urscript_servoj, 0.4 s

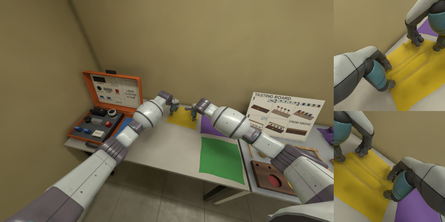R joints 49 44 -50 95 23 -69 58, 744 -284 834, 0 0 -100, 97 -26 0, 41, tips 21 27 153, 30 89 154, 6 89 154. L joints 58 5 -47 66 30 -61 7, 816 -127 836, 0 1 -100, -83 56 1, 44, tips 21 -26 153, 30 -90 154, 6 -90 154. Torso joints 543. Base. Head -5 45. Camera 143 -7 1524, 70 -6 -71, -9 -100 0
servoj([0.8505, 0.7599, -0.8653, 1.6608, 0.4028, -1.2051, 1.0149]) # right
rq_move(167) # right
set_thumb([0.021, 0.027, 0.153]) # right
set_index([0.030, 0.089, 0.154]) # right
set_middle([0.006, 0.089, 0.154]) # right
servoj([1.0092, 0.0786, -0.8249, 1.1602, 0.5202, -1.0614, 0.1165]) # left
rq_move(161) # left
set_thumb([0.021, -0.026, 0.153]) # left
set_index([0.030, -0.090, 0.154]) # left
set_middle([0.006, -0.090, 0.154]) # left
set_torso([0.543])
set_base([0.000, 0.000, 0.0000])
set_head([-0.0887, 0.7861])

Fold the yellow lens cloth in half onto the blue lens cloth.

servoj([0.8511, 0.7558, -0.8656, 1.6475, 0.4026, -1.1964, 1.0101]) # right
rq_move(145) # right
set_thumb([0.021, 0.022, 0.153]) # right
set_index([0.030, 0.094, 0.154]) # right
set_middle([0.006, 0.094, 0.154]) # right
servoj([1.0113, 0.0723, -0.8256, 1.1418, 0.5182, -1.0469, 0.1113]) # left
rq_move(145) # left
set_thumb([0.022, -0.022, 0.153]) # left
set_index([0.030, -0.093, 0.154]) # left
set_middle([0.006, -0.093, 0.154]) # left
